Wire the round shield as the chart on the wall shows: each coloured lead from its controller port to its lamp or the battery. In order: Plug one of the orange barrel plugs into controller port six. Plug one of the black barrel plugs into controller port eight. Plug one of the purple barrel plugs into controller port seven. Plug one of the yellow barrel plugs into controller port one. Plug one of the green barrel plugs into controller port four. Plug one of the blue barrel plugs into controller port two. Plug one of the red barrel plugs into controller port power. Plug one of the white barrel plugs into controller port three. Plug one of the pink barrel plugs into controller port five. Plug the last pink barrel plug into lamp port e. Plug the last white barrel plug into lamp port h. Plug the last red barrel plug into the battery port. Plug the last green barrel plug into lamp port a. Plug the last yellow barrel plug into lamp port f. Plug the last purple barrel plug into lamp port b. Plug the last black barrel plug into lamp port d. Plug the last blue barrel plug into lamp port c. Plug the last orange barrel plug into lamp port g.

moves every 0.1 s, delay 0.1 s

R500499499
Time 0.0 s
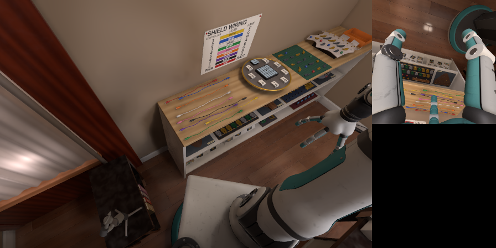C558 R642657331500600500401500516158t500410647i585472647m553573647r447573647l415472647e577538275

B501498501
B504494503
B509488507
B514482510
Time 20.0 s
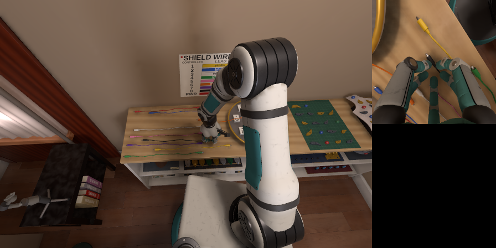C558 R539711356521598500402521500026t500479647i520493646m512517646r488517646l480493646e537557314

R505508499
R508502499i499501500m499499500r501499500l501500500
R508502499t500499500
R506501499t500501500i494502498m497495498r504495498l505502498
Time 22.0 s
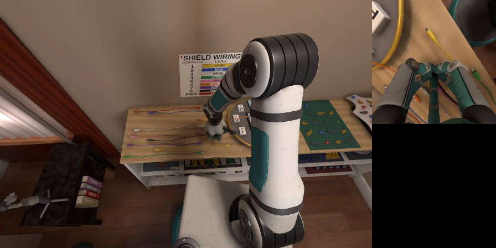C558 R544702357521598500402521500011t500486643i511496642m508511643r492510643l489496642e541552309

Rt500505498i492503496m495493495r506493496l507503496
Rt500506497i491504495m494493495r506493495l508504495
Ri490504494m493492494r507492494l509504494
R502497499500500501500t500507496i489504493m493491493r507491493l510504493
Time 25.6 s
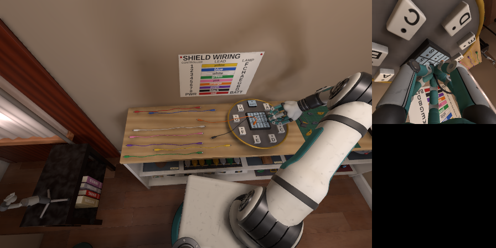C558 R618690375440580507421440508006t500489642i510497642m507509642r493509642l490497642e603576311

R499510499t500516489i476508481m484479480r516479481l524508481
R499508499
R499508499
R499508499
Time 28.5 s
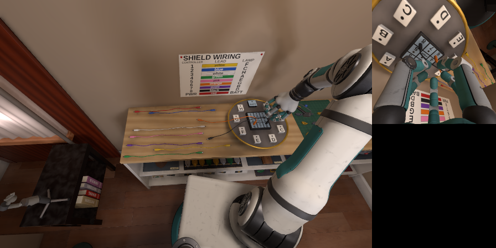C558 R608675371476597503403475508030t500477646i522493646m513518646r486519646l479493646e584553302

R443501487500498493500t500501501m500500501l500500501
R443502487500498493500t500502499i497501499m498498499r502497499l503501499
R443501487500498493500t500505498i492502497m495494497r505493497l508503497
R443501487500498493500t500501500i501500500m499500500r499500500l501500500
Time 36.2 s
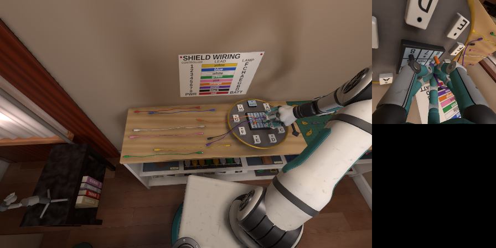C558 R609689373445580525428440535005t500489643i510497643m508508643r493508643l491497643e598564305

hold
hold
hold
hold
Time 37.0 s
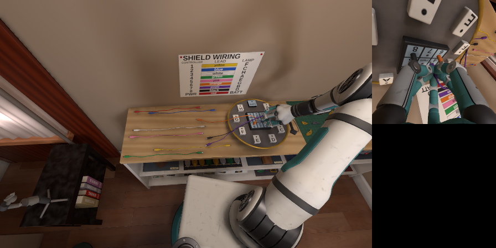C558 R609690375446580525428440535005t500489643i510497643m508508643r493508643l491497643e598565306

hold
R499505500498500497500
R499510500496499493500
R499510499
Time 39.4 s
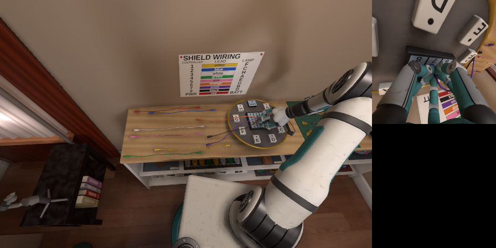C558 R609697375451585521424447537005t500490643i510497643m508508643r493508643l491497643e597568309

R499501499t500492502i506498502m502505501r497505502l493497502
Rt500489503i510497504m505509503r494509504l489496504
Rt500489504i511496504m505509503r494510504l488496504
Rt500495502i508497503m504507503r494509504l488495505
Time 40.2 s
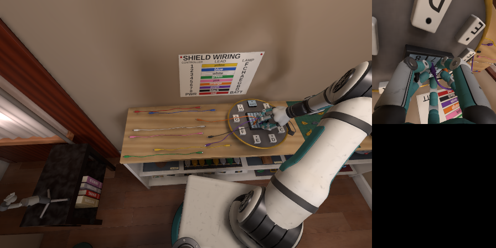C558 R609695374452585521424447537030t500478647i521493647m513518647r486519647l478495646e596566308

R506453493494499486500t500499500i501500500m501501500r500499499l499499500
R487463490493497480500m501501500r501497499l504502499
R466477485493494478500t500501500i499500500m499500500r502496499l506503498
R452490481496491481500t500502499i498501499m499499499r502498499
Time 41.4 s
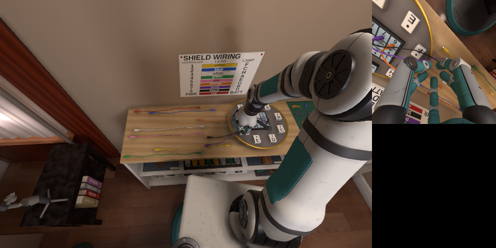C558 R568679354504600506401503512024t500480646i518494645m512516645r488517645l480493645e557538287

R477543490497491492500t500506497i492503496m495494496r505493496l508503496
R480545491497492493500t500498500i502499501m501502501r499501501l499500501
R482541492497492493500
R489525494t500494503i507498504
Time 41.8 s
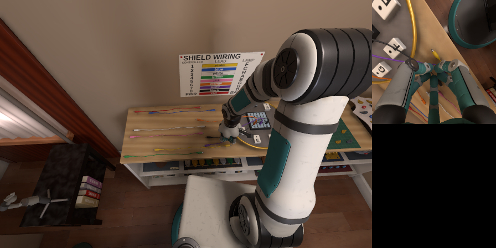C558 R557698349517599502401517498013t500485644i513496643m508512643r492511643l486496643e550545301

R496508497500498499500
R501499498m501501501
hold
hold
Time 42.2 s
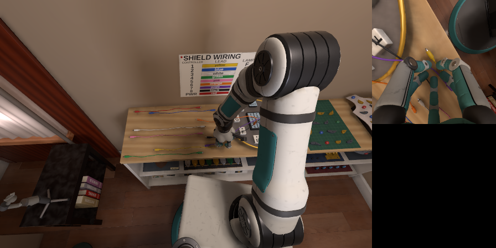C558 R554704348520598502402520493025t500479647i520494647m512517646r488516646l481494646e546549307

hold
R501499499
R502499499
hold
hold
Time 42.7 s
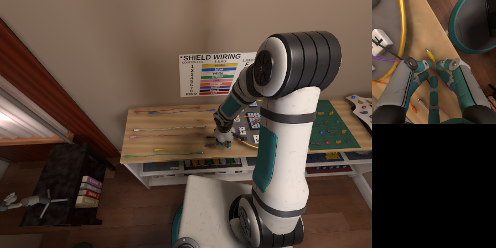C558 R554704348520598502402520493026t500478647i520494647m512517647r488516646l481494646e547549307

hold
R509515499
R516530500500501500500
R513530500
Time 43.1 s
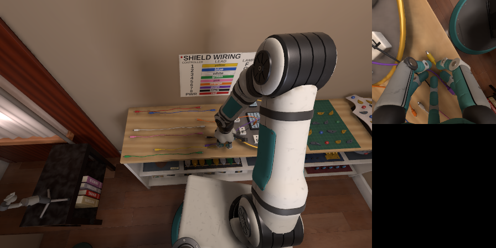C558 R557709348520598501402520493026t500478647i520494647m512517647r488516646l481494646e547551309

R506519500
R505508499
R508501499t500502500i498500500m499499500r501499500l501500500
R508502499t500500501i497501499m499498499r501498499l502500499
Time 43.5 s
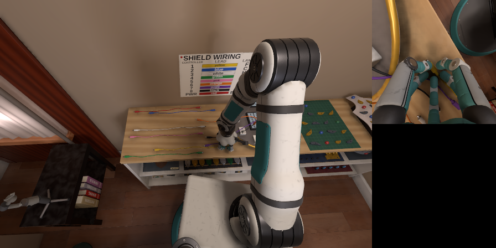C558 R560716348521598501402521494024t500481645i520494647m512517647r488516646l481494646e549557316

R506502499500500500500t500501499i493502497m496495497r504495497l506502497
R504501499t500502499i493502497m496494497r504494497l507502497
R503501499
hold
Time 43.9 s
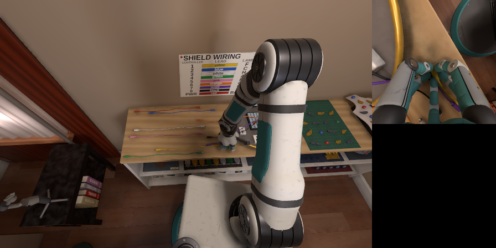C558 R562716348521598501402521494016t500484644i513496644m510513645r490513645l486496644e550558316

R502500499
hold
hold
hold
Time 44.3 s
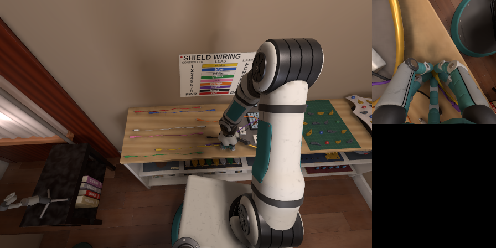C558 R562716349521598501402521494016t500484644i513496644m510513645r490513645l488496643e551558316

R501499499t500501500i498501499m497496498r503496498l501500500
R501496499
R501489499
R501480499t500503499i496501498m496495497r504495497l503501498
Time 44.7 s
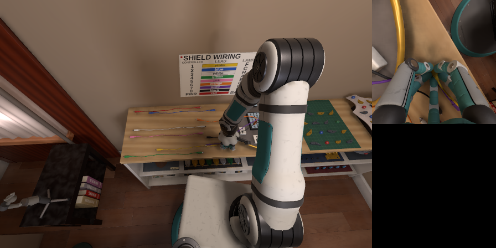C558 R562715348521598501402521494014t500484645i512496644m509512644r491511645l488496644e551557316

R501471499t500504498i495502497m496495497r504495497l505502497
R501467498t500504498i494502497m496495497r505495496l506502497
R501478499t500504498i493503496m496494496r505494496l506503497
R501492499t500504498m495494495r506494495l507503496
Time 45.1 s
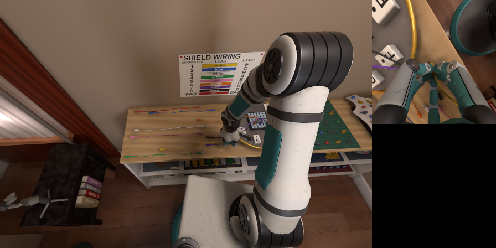C558 R562703349521598502402521494009t500486643i511496643m507510643r492509643l489496643e551549307

Rt500505498i492503495m494493495r506493495l508503495
Ri490504494m494492494r507492494l509503494
Rt500506497i489504493m493492494r507491493l510503494
Ri488504492m492491493r508490493l511504493
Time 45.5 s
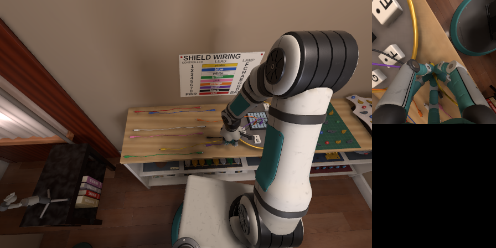C558 R562703348521598501402521494008t500488643i511496643m507509643r493509643l489496643e551548305

R503488501500500503500t500507496i487505492m491490492r508490492l513504492
R506472504500500508500t500508495i486505491r509489491l514504491
R508460506500500511500i486506490m490489491r510488490l515504490
R510454508499500513500t500509494i485506489m490488490l516505489
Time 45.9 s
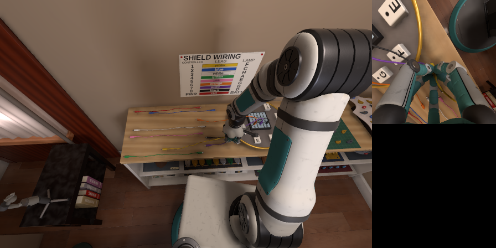C558 R564695350513599501401514494007t500488643i510496643m507509643r493509643l490496643e553545300

R512450512499500516500i484506488m489487489r511487488l517505488
R520460522499499518500t500510493i483506487m489487488r512486487
R530474532499499518500i482507487m488486488r512485487l519506487
R536488539498499517500t500511493i481507485m487485486r513484486l519506485
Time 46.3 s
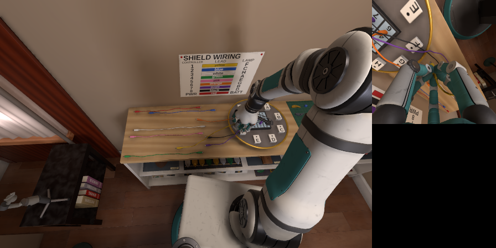C558 R570677358490599500401490493006t500489642i510496643m507508643r493508643l490496643e560539290

R538494542499500517500i480507485l520507485
R539497542499500516500t500512493i479507484m486484485r514483485l521507484
R539498542500500516500t500512492i478508483m486483484r514482484l522508483
R537499541500500515500t500513492i477508482m485482483r515482483l523508482
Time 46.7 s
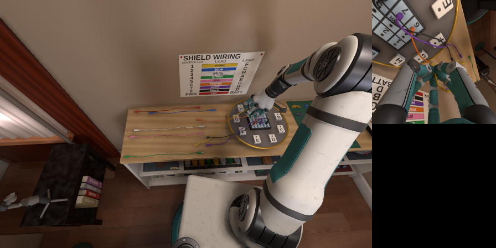C558 R585674376466594498406466493006t500489642i510496643m507508643r493508643l490497643e573549302

R536501538500500514500t500514491i477508481m485482482r515481481l524508481
R528513530500500512500t500514490i476509480m484481481r516480480l525508480
R518527520500500508500t500516489i475509479m484479480r517478479
R508535509t500517488i474509478m484479479r517478478l526508479
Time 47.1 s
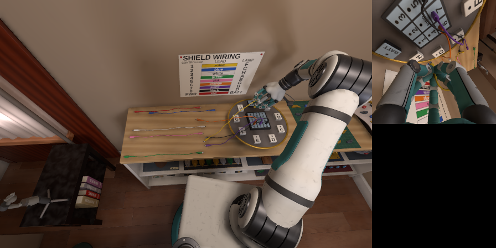C558 R598678391448585497415448494005t500489642i510497643m507508643r493508643l490497643e587568316

R502535502501501501500
R499523499
hold
hold
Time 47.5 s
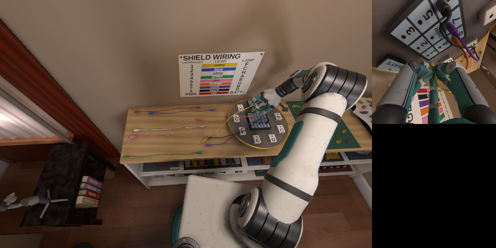C558 R599690392446584497416446494005t500490642i509496643m507508642r493508643l490497643e591578321

hold
hold
hold
hold
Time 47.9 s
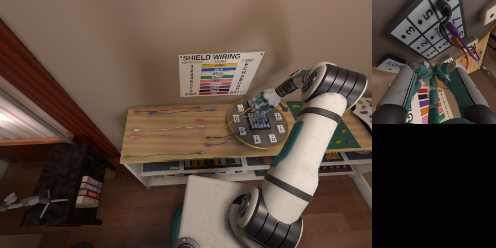C558 R599690392446584498416446494005t500490642i509496643m507508642r493508643l490497643e591578321

hold
R499499499
hold
hold
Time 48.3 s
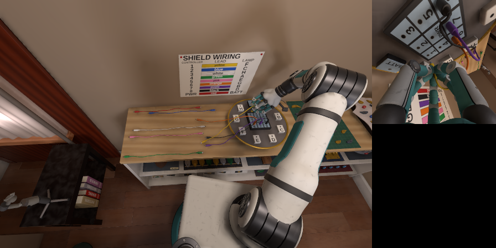C558 R599690392446584498416446494005t500490642i509496643m507508642r493508643l490497643e591578321

hold
R500505498501500498500
R501511498501500497500
R500511498501500498500
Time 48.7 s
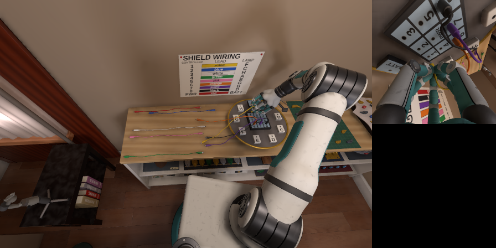C558 R599691392448585498415448493005t500490642i509496643m507508642r493508643l490497643e591578321

R500508499
R499507499
R499507499
R499508499
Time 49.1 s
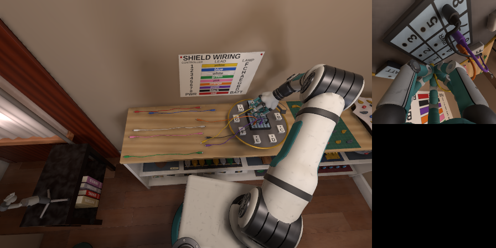C558 R599695392449586499414449493005t500490642i509496643m507508642r493508643l490497643e591579322

R499509499
R499509499
R499509498
hold
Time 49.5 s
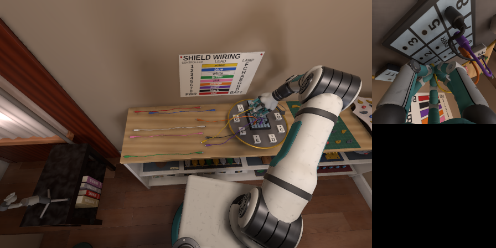C558 R599697393449586499414449493005t500490642i509497643m507508642r493508643l490497643e592581323

hold
hold
hold
hold
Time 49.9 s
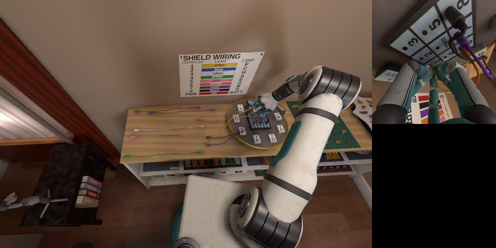C558 R599697393449586499414449493005t500490642i509497643m507508642r493508643l490497643e592581323

R499502498t500514491i477507482m485481483r515480482l523507482
R499500498t500511493i481506486m488484486r513483485l520506486
Rt500506496i487504491m491489491r509489491l513504491
Rt500497501i500500499m499500499r501500499l501500499
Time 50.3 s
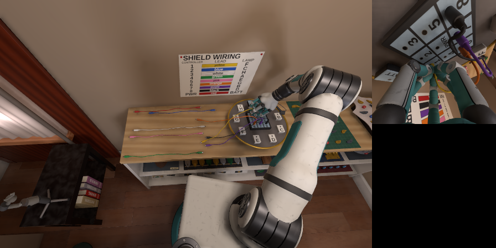C558 R599697392449586499414449493005t500490643i510497643m507508643r493508643l490497643e591581323

Rt500490504i509497503m505508503r496508503l492497503
Rt500490504i511497504m506509504r495509504l490497504
Rt500490504i511497504m506509504r495509504l490496504
R500496499t500496501i506499502m503505502r497505502l494498502
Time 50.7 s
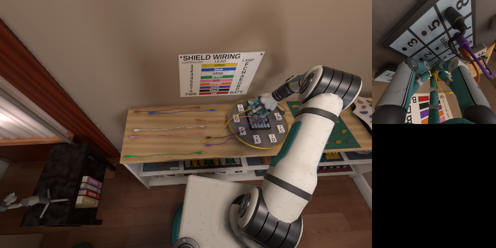C558 R599697392449586499414449493022t500480646i518494646m511515646r489515646l483494646e591581323

R504482499t500495500i504499500m502503500r497503500l496499500
R509466500500500499500t500499500i501500500m500501500r499500500l499500500
R511454500500500491500t500497500i503499500m502502500r498502500l497499500
R506452497500500482500t500499500i501499500m501501500r499501500l499499500
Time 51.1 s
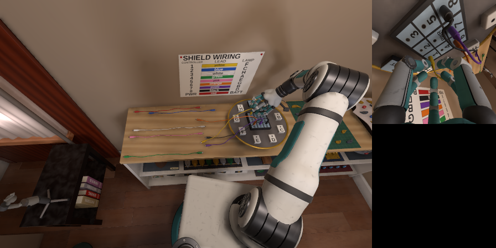C558 R601688392451587499413451493030t500476647i522493647m513519646r486519647l478493647e591577320

R485464488501500479500m501501500
R464480477501500480500t500501500i499500500m500499500r501500500l501500500
R452492471500500485500
R449499469500499490500i499501500m499499500r501499500l502501500
